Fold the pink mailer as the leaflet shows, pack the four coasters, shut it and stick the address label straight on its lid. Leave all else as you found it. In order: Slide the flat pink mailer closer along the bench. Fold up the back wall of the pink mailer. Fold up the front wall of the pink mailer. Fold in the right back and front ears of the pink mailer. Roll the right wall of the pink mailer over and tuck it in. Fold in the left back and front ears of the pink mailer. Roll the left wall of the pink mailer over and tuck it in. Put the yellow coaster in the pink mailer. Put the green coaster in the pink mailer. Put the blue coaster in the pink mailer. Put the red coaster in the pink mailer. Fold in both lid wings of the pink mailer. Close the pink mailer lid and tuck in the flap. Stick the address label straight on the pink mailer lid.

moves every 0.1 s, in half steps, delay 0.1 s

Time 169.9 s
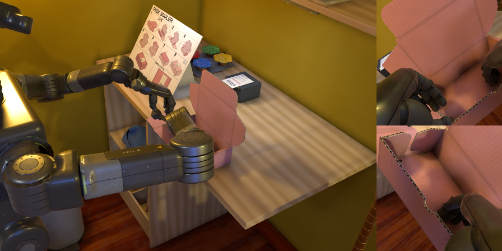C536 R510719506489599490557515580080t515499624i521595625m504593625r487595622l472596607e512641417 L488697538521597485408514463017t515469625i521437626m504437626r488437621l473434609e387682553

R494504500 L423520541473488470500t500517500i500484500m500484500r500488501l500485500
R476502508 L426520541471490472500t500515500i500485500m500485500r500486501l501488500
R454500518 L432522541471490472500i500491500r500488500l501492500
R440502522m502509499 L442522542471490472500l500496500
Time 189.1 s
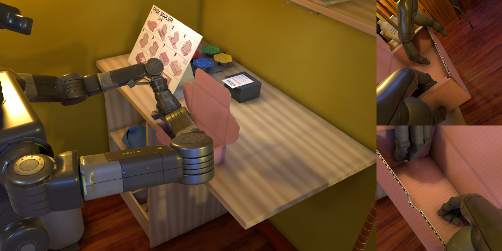C536 R510719506489599490557514581080t515499624i521594625m504593624r487595622l472596607e512642417 L491717549505600492446510584019t516451622i521417625m504417625r488417621l473419609e408679547

Rm501516502 Lt504470481i499522496m501512498r500506499l500502500
Lr500507499
hold
Lt505469481i500521497m500511498
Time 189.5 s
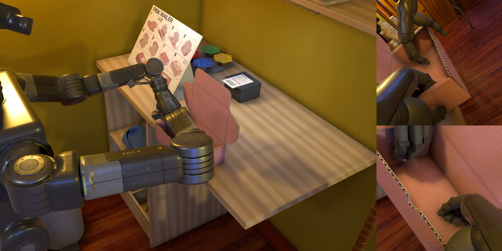C536 R510719506489599490557514581079t515499624i521594625m504593624r487595622l472596607e512642417 L491717549506600492446510584017t516450622i520419625m504419625r488419621l473421609e408679547

Li500520497m500510498r500506500l500502500
hold
Rm500517501 Lt504470482i500518497m500509499r500505500
Lt504470482r500505500l500502500
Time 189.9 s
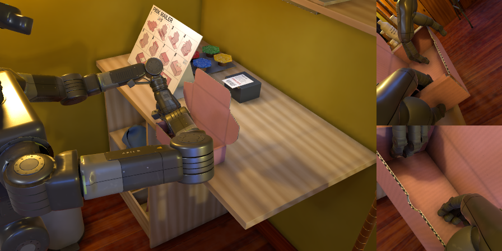C536 R510719506490599490557514581079t515499624i521594625m504592625r487595622l472596607e512642417 L491718549506600492446510584009t516447621i521424625m504423624r488423621l473422609e408679547

Lt504470482r500505499
Rm501518501 Lt504471483i499515496m500507498r500505499l500502500
Lt504473484
L508498494491500495500t503477488i500512498m500505499r500503500
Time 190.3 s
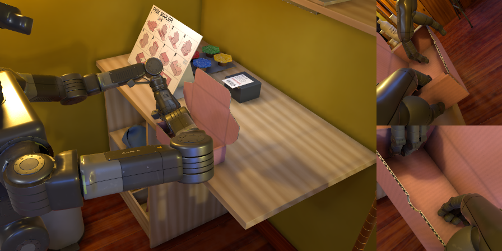C536 R510719506490599490557514581079t515499624i521594625m504592625r487595622l472596607e512642417 L490718550505600492446509583004t516445621i521427625m504426624r488425621l473424609e408679547

Ri500500501 L510498495479500487500t502481490i500510498m501504499
Rm502518501 L510496495472500480500t502483491i500508498m501503499
L512496495470500479500t502484492i500506499m500502500
Rm502518501 L512494495470500479500t502484492i500504499m500501500l500501500
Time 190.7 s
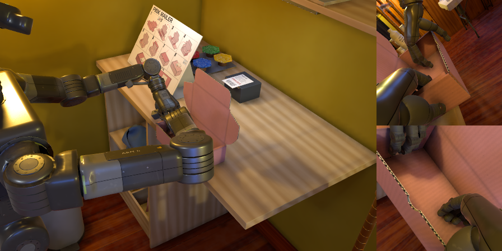C536 R510719506489599490557514581079t515499624i521594626m504593625r487595622l472596607e512642417 L491718549512597481447523582005t515447623i521428625m504427624r488426621l473423609e408680546

L512494495468498479500i500502500m500499500r500499500
L514496494466498478500t501482492i500501500m500499500r500497500
Rm502518501 L515496495468498479500i499500500r500501500
Ri500499499 L515496495475498483500i500499500l500503501
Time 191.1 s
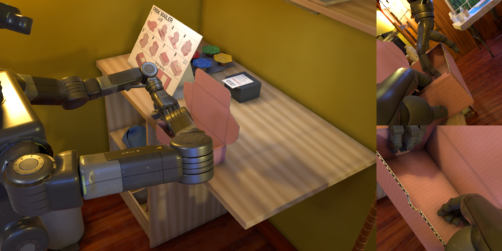C536 R510719506489599490557514581080t515499624i521595626m504593625r487595622l472596607e512642417 L491717549523590463452543576011t516453625i521429625m504427624r488425621l473420609e409681545

hold
Rm502519500 Lr500499500l500503501
Ri500501500 Lt500476490i500501500l500502500
hold
L514500494r500501500
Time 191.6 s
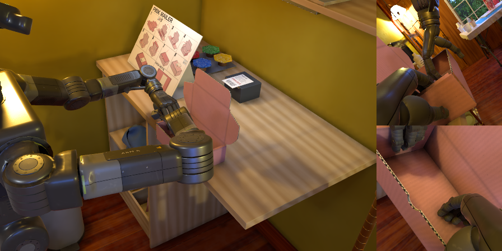C536 R510719506490599490557514581080t515499624i521594625m504593624r487595622l472596607e512642417 L492717549527586457454551573014t517455625i521426625m504427624r488426621l473417608e411681544

L514506494t499477490
L512510492l500504501
L512516492
L512520492i500503500r500499500
L514526491t499478490i500504500l500505501
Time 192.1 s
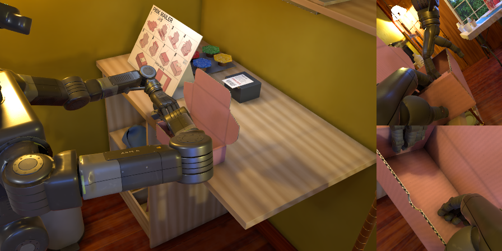C536 R510719506490599490558514581080t515499624i521595625m504594624r487595622l472596607e512642417 L492717549528586457454551573013t517454625i521424625m504427624r488427621l473415608e411681544

L514530491t501478490i500508499l500504501
Rm503517501 L514534491r500501500
L514538491r500502500
R498536496m503516501 L512540489l499505501
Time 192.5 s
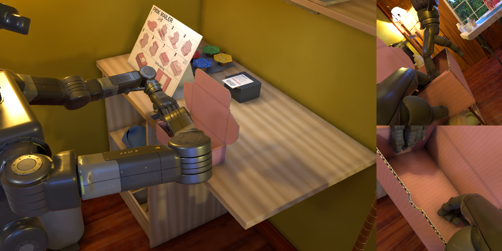C536 R510719506490599490558514580080t515499624i521595625m504595624r487595622l472596607e512642417 L492718549529586457455551573012t518452624i521423625m504427624r488426621l473413608e412680544

L512540489
L513542488
R497536495m502515501 L513542488
hold
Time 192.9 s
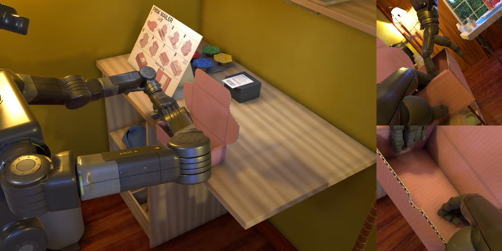C536 R510719506490599490558514580080t515499624i521594625m504594624r487595622l472596607e512642417 L492718549529586457455552573012t518451624i521421624m504427624r488426622l473411607e413679543

Rm502515502
hold
hold
Rm502515502 L510518495510496501500t499483493i499510500r500502500
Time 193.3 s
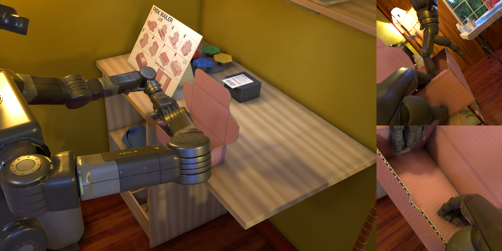C536 R510719506490599490558514580080t515499624i521594625m504594625r487595622l472596607e512643417 L492718549529586457455552573012t518451624i522421624m504427624r488426622l473411607e413679543

L512528487523494502500t499486494i499508500m500499500r500501500
Rm502515502 L510528482533492500500t498489495i499507500m500498500
L509526481534492498500t497491496i500505500l500505501
L507520480535492499500t497493497i500504500
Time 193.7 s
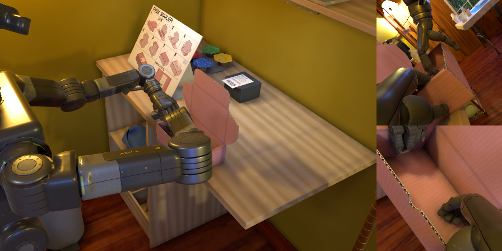C536 R510719506490599490558514581079t515499624i521594625m504593625r487595622l472596607e512642417 L492718550530590470454542578010t520449623i520423625m504426624r488426622l472414608e407684545

Rm502517501 L507518480537494498500m500499501l501504501
L507512483537494498500t498494498i501502501
L506506484538496496500i501500500
L506500487537496495500r500499500
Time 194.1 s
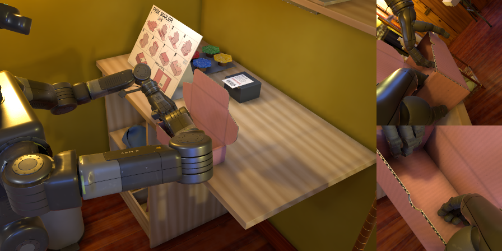C536 R510719506490599490558514581079t515499624i521594625m504592625r487595622l472596607e512642417 L492719549532595493451523584011t516451624i521425625m504424625r488427622l472419609e398688546

L506498487535496497500t500493498l500499500
Rm502518501 L506498490524498497500t500493497
Lt500493497r500501500
Lm500499500r500501500
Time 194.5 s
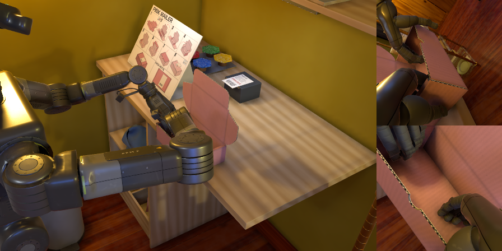C536 R510719506490599490558514581079t515499624i521594625m504593625r487595622l472596607e512642417 L491718548534593515448505586013t516452624i521425625m504424625r488426622l472419609e393689547

hold
L504502501500500500500
Lr500499500
Lt500492497i500502500m500502499r500501500
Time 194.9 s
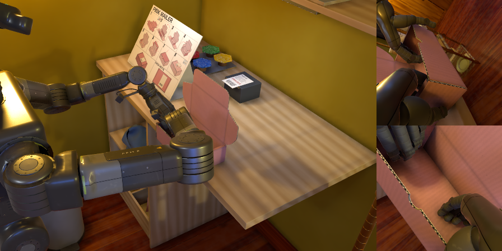C536 R510719506490599490558514581079t515499624i521594625m504593625r487595622l472596607e512642417 L491719549534593516448504586012t516451624i521425625m504423625r488427622l472418609e393689547

Rm502518500 Lm500502500
Lm500502500
Rm501519500 Lr500501500
L507498498493502502500
L510496498479502503500i500501500r500501500
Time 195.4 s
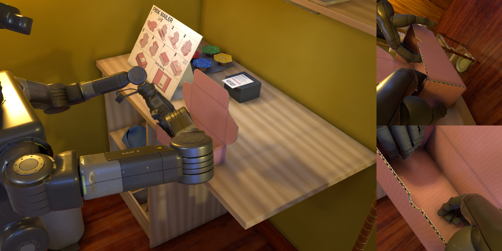C536 R510719506490599490558514581080t515499624i521595625m504593624r487595622l472596607e512642417 L491719549534593516448504586009t516450623i521427625m504425625r488428622l472418609e393689547

L514494499466504502500
L517494499460506499500
Rm502518501 L515492498472504499500r500501500
L511488494499500499500
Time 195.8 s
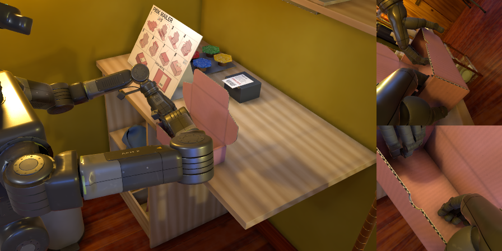C536 R510719506490599490558514581080t515499624i521595625m504593624r487595622l472596607e512642417 L492718549533595500450517585011t516452624i521428625m504425625r488429622l472418609e396688546

Ri501499501 L509486490521498497500
L506486490535496497500
L506488490531496495500
L507490493518498498500
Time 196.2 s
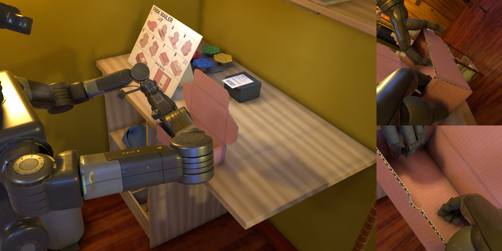C536 R510719506490599490558514580079t515499624i521594626m504593625r487595622l472596607e512642417 L492717548533594507449512585013t517454625i521428625m504425625r488429622l472418609e395688547

hold
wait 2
Ri500500499
hold
hold
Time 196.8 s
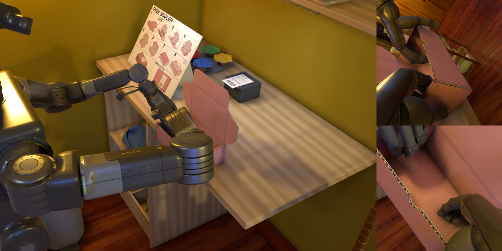C536 R510719506490599490558514581080t515499624i521594626m504593625r487595622l472596607e512642416 L492716548534593515448505586012t516454625i521428625m504425625r488429622l472418609e394688547

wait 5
Rm501519500
hold
hold
Rm501519501
Ri500500501
Rm501518501
hold
hold
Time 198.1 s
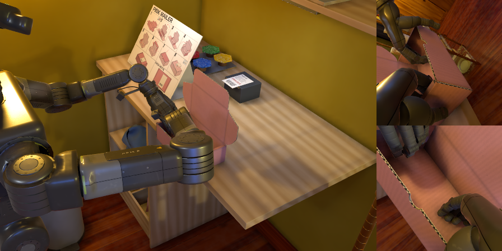C536 R510719506490599490558514581080t515499624i521594626m504593625r487595622l472596607e512642417 L492716548534593515448505586012t516454625i521428625m504425625r488429622l472418609e394688547

Rm502518501
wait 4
Ri500501499 Lt500484495i500503500m500502500
L508498497t501477491i499506499m500504499r500501500
Lt501477490
R495532490 L509500492i500505499m500503499r500503499
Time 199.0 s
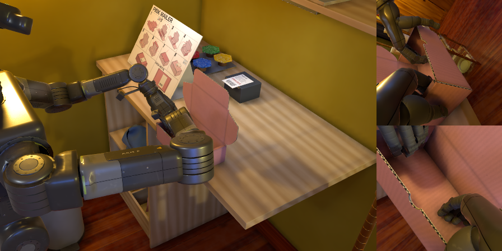C536 R510719506490599490558514581080t515499624i521594625m504593625r487595622l472596607e512642417 L492716549534593515448505586008t516452624i521430624m504427625r488429622l472418609e394688547

R494510489 L511498491
R491482486i500499501 Li500506499
R491444486 Li500505499r500502500
R489408485m502508499e503446484 Lt502482492i500506499
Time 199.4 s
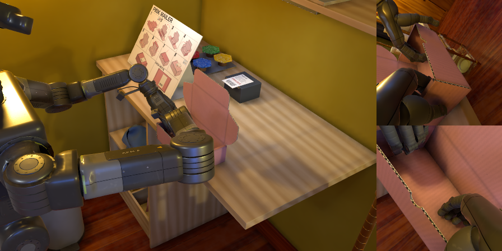C536 R509718505488599488557516580084t515499624i521595625m504602626r487595622l472596607e512641416 L492717549534593515449505586005t516450624i521430624m504429624r488430621l472418609e394688547

R492386466500498503500m499490500e506432460 Li500508498m500503499
R494392441506498500500m498486500 L500496494i500509498
R503416412510500498500m498487500 L521498489501500499500t501484493r500503499
R509440390515500498500 L550498480
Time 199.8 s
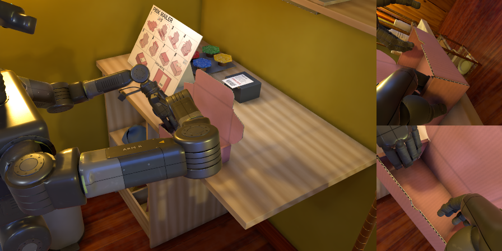C536 R508698498487599489556517581082t515499624i521594626m504599626r487595622l472596607e514629403 L494717548534593514449505586005t517448623i521429625m504429624r488430621l472418609e395688547

R514458379518498498500 L568498475
R516464377518498498500 L572498473
R514464376518498498500e475506344 L569498473
R513464377518498498500e460506344 L568498475
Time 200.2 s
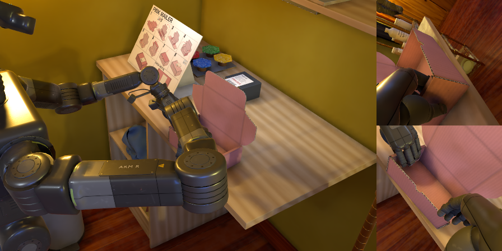C536 R511691479489599499556507582080t515499624i521594626m504595626r487595622l472596607e514629381 L504717544534593515449505586005t517448623i521429625m504429624r487430621l472418609e404686544

R511466376518498498500 L567498476
R511464379517500496500 L567498476500502500500
R513464377517500496500 L568498478
R513464380517498496500 L568498478t500484493
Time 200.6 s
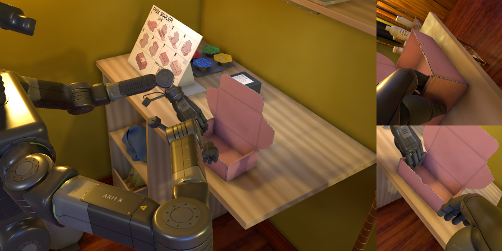C536 R514684456491599511556495583080t515499624i521594626m504595626r487595622l472596607e505632351 L517716540534593514449505586005t517448623i521429625m504429624r487431621l472418609e417682539

R514466379518498498500 L568498478
R510468386517498499500 L564498479
R506478425511500499500 L542498486
R500488467
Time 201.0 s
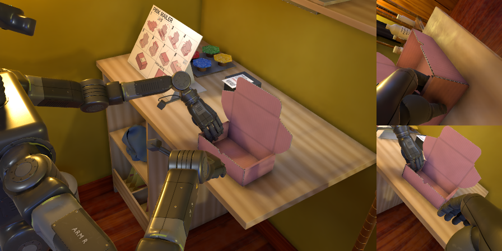C536 R517678434493597523555484582080t515499624i521594626m504595626r487595622l472596607e485640327 L531716535534593514450505586005t517448623i521429625m504429624r487431621l472418609e431674531

R499496499
L499498504500500497500
hold
Lt499485493
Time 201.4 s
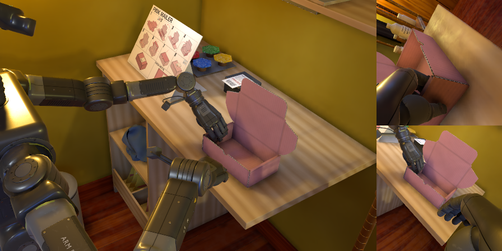C536 R517677430493597525555483582080t515499624i521594626m504595626r487595622l472596607e481641324 L533716535534593514450505586005t517448623i521429625m504429624r487430621l472418609e434672529

hold
L496498499
R494498500 L494498500
L493498502
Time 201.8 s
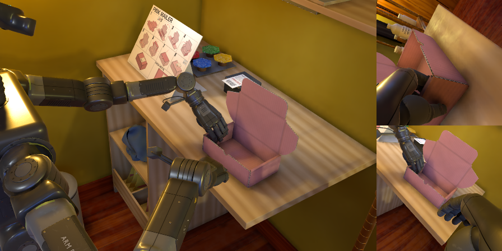C536 R517677430493597525555483582080t515499624i521594626m504595626r487595622l472596607e481642324 L533716534535593514450505586005t516448623i521429625m504429624r487430621l472418609e433672529

hold
R497498500
hold
hold
Lt499493497i500505499m500501500r500501500
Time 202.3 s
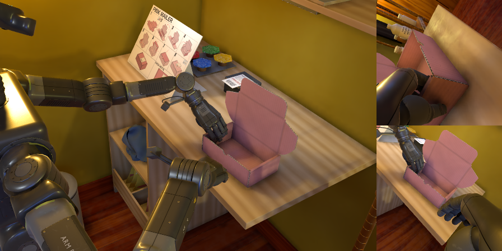C536 R517677430493597525555483582080t515499624i521594626m504595626r487595622l472596607e481642324 L533716535535593514450505586005t516449623i521428625m504429624r487430621l472418609e433673529

Lt500499500i500500501m500501500r500500501
Lt500501500i500499500m500499500r500499500l500499500
Lt500501500i500498500m500498500r500498500l500498500
Lt500502500i500498500m500497500r500497499l500497500
Lt500503499i500497500m500497500r500497500
Lt499514499i500492500m500491500r500492500l500493499
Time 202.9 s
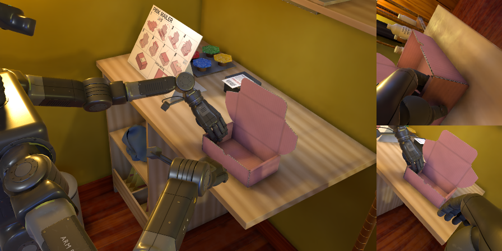C536 R517677430493597525555483582080t515499624i521594626m504595626r487595622l472596607e481642324 L533716535535593514450505586010t517451624i521426625m504427624r487428621l472416609e433673529

Lt499525500i500486500m500486501r500487501l500489497
Lt499532501i500482500m500482501r500484500l500486495
Lt499527501i500485500m500485501r500486500l500488495
Li500493500m500492500r500492500l500494497
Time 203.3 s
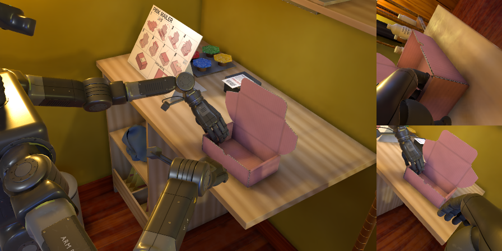C536 R517677430493597525555483582080t515499624i521594626m504595626r487595622l472596607e481642324 L533716535535593514450505586048t516474624i521411625m504412625r487415622l472404607e433673529

Li500499500m500499500r500498500l500499500
Li500503500m500503500r500502500l500502501
Lt500501500i500504500m500504500r500504500l500503502
L499496499500498500500i500504500m500504500r500505500l500503501
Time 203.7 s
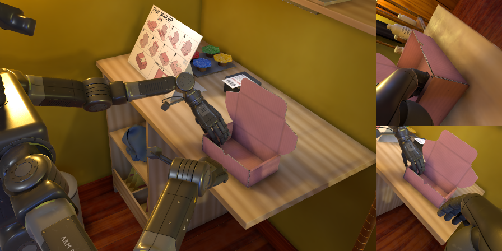C536 R517677430493597525555483582080t515499624i521594626m504595626r487595622l472596607e481642324 L533716535535593514450505586070t515490624i521405625m504406625r487408622l472400604e433673529

L502490494500494500500i500504500m500504500r500505500l500502501
L505486491500492500500i500504500m500504500r500504500l500502501
L506484490500490500500i500505500m500504500l500503502
L507486493500490500500i500505500m500505500l500504502
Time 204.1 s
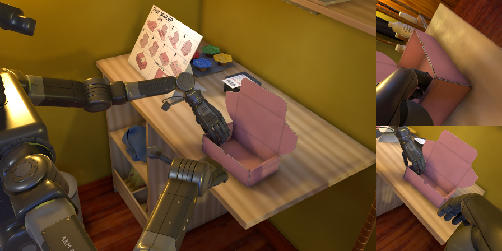C536 R517677430493597525555483582080t515499624i521594626m504595626r487595622l472596607e481642324 L533715534534593515447505585065t515490624i521410625m504411625r487414622l472403606e433673529

L507486493500490500500l500504502
L506474490499490501500l500503501
L505456488497490503500l500503501
L504452490496492504500l500502500
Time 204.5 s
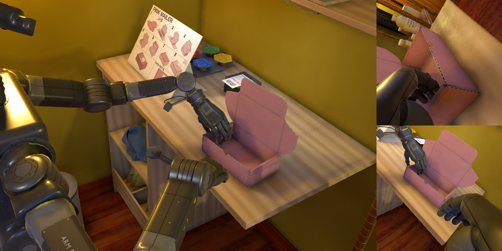C536 R517677430493597525555483582080t515499624i521594626m504595626r487595622l472596607e481642324 L535712532532593518441505581060t515490624i521415625m504415625r487415622l473410609e433672529

L500468494
Ll499499499
Ll499498499
Ll499498499
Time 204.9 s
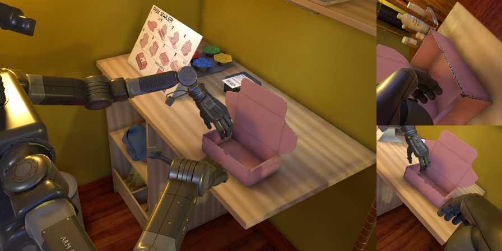C536 R517677430493597525555483582080t515499624i521594626m504595626r487595622l472596607e481642324 L536707531530594517439505579060t515490624i521415625m504416625r487415622l473415610e434671529

hold
Ll500498499
Ll499496499
L497498503l499496499
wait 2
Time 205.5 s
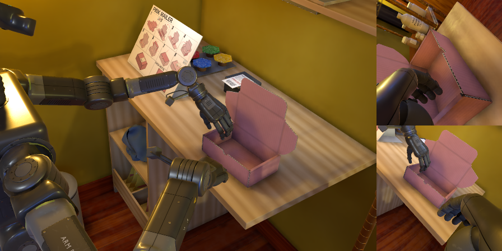C536 R517677430493597525555483582080t515499624i521594626m504595626r487595622l472596607e481642324 L536707531530594517439505579060t515490624i521415625m504416625r487415622l473414610e434671529

L497498500l500498499
hold
L497496500
R497488500e499484499 L497486500e502488491
R497470500e499464499 L497470500e506476484
R497454500e499446499 L497456500e507464477
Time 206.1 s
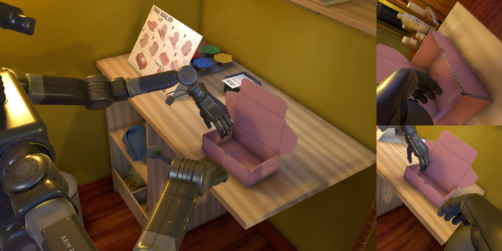C536 R517676430493597525555483582080t515499624i521594626m504595626r487595622l472596607e481641324 L536706531530594517439505579060t515490624i521415625m504416625r487415622l473416611e434670529

R496454502e499446499 L497456500e509462478
R496462502e500454500 L496462502e507470480
R496478502e500468500 L497478500l499498499e506486484
Ll499497499e504498490
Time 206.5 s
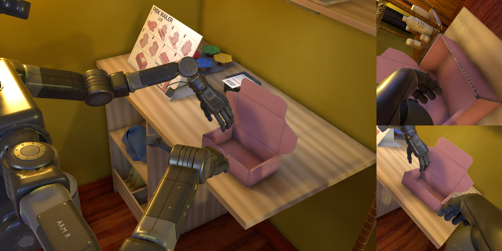C536 R517668430493597525555483582080t515499624i521594626m504595626r487595622l472596607e481632324 L536698531530594517439505579060t515490624i521415625m504416625r487415622l473416611e435663525

hold
hold
hold
hold
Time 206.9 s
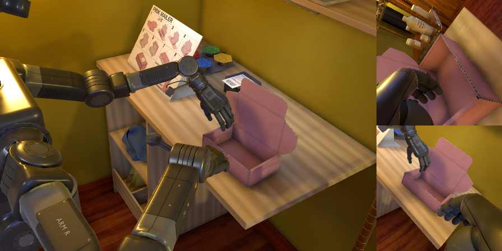C536 R517668430493597525555483582080t515499624i521594626m504595626r487595622l472596607e481630324 L536698531530594517439505579060t515490624i521415625m504416625r487415622l473417611e435663524

hold
Le497490513
Le493484523
Le490480529
Le492480527
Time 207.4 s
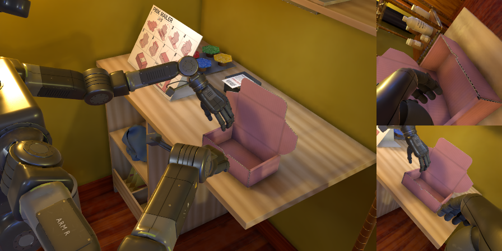C536 R517668430493597525555483582080t515499624i521594626m504595626r487595622l472596607e481630324 L536698531530594517439505579060t515490624i521415625m504416625r487415622l473417611e434661527

Le493478526
Le494474524
Le495474520
Le495476517
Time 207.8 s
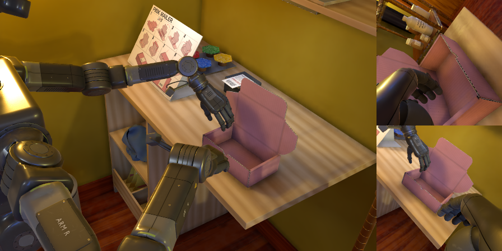C536 R517668430493597525555483582080t515499624i521594626m504595626r487595622l472596607e481630324 L536698531530594517439505579060t515490624i521415625m504416625r487415622l473417611e433658531

hold
hold
hold
hold
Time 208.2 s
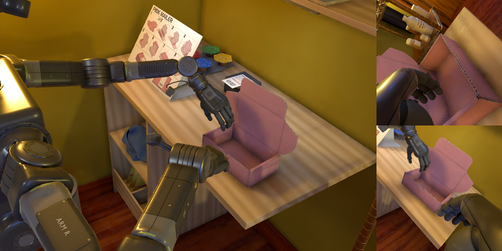C536 R517668430493597525555483582080t515499624i521594626m504595626r487595622l472596607e481630324 L536698531530594517439505579060t515490624i521415625m504416625r487415622l473417611e432655533

Lt500501500i500499500
Lt500506500i501493501m500496500r500508499l500500499
Lt500514501i502486501m501489501r501531486l502517498
Lt500518499i502485500m502482500r502540466l506541480
Lt500515498i502488498m502483500r502533454l505541458
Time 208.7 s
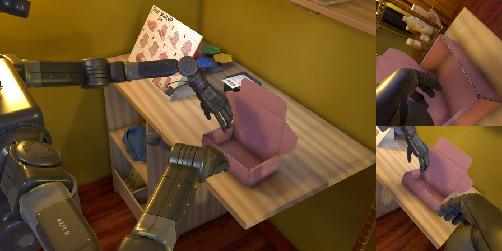C536 R517668430493597525555483582080t515499624i521594626m504595626r487595622l472596607e481630324 L536698531530594517439505579081t515501625i522404626m505408626r488438613l475430611e432655533

Li501493498r502514464l505520453
Ll501503472
Ll500499491
Lr500500498l500500498
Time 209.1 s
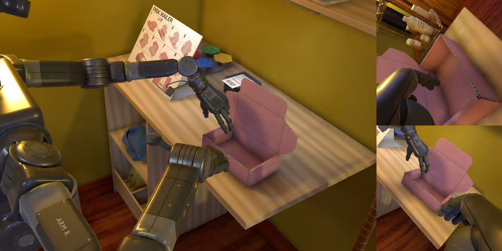C536 R517668430493597525555483582080t515499624i521594626m504595626r487595622l472596607e481630324 L536698531530594517439505579096t515512623i524396625m506394626r490461570l479462562e432655533

Lr500500498
L494498500r500500498 B501500499
L492498500r500500498l500500499 B502501498
L489498501 B503501497
L489498501500498500500r500499499l500499499 B503501497
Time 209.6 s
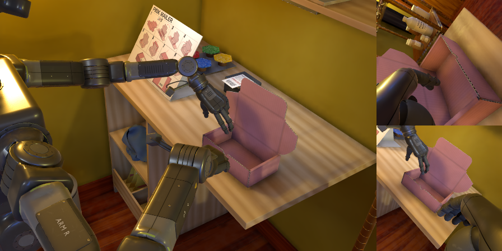C536 R517668429493597525555483582080t515499624i521594626m504595626r487595622l472596607e480630324 L536698531530594517439505579096t515512623i524396625m506394626r490461567l479462561e432655534

L486498501r500499499 B504501496
R497498500 L483498498 B505502496
L482498500500498500500 B507502495
L479498500 B507503494
